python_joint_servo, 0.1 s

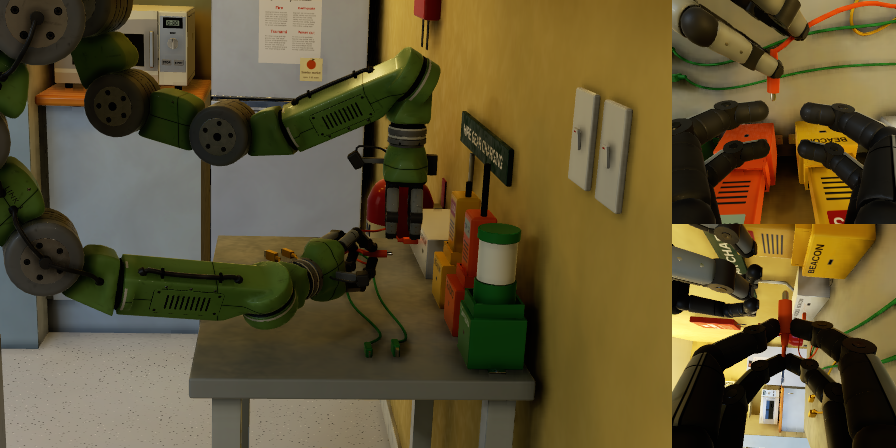R joints -15 -30 47 64 115 -45 81, 519 80 100, 60 80 2, 9 -4 -100, 4, tips 19 -9 145, 18 11 145, -18 5 147, -18 -4 146. L joints -13 20 45 51 67 -157 -15, 582 78 127, 0 0 -100, 10 99 0, 24, tips 18 20 131, 18 -20 131, -18 -20 131, -18 20 131. Torso joints 739. Base. Camera 353 -1448 552, 8 96 -26, 100 -7 3
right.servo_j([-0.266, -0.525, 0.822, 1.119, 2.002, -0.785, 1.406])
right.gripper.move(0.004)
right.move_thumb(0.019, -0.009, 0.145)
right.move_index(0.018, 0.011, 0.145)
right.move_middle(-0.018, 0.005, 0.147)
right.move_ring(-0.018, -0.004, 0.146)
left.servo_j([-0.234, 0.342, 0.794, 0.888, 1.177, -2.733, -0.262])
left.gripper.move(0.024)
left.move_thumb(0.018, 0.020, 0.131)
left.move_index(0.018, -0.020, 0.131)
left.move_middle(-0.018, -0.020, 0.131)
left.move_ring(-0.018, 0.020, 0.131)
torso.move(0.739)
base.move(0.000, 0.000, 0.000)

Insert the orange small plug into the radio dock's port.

right.servo_j([-0.273, -0.562, 0.830, 1.222, 1.679, -0.693, 1.566])
right.gripper.move(0.000)
right.move_thumb(0.019, 0.030, 0.116)
right.move_index(0.018, -0.040, 0.099)
right.move_middle(-0.018, -0.046, 0.093)
right.move_ring(-0.018, 0.046, 0.094)
left.servo_j([-0.166, 0.309, 0.876, 0.823, 1.134, -2.684, -0.372])
left.move_index(0.018, -0.020, 0.130)
left.move_ring(-0.018, 0.019, 0.131)
torso.move(0.743)
